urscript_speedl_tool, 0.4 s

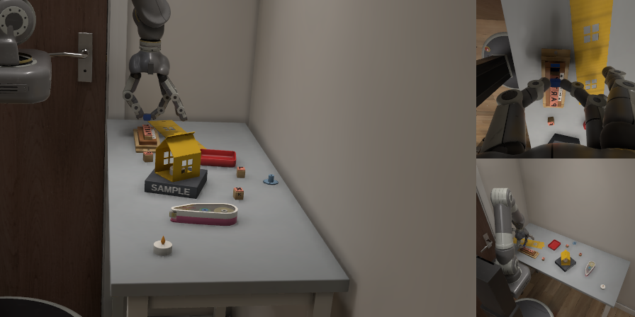R -215 538 1941, 0 100 -1, 98 0 18, 17, tips 0 -22 176, 30 94 177, 0 18 178, -30 100 175. Camera 617, 3 32 95, 100 -8 0

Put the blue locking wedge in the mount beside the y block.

speedl(in_tool([0.029, -0.004, 0.037, 0.00, -0.01, 0.02]), a=5)
rq_move(251)
set_thumb([0.000, 0.000, 0.000])
set_index([0.000, 0.000, 0.000])
set_middle([0.000, 0.000, 0.000])
set_ring([0.000, 0.000, 0.000])
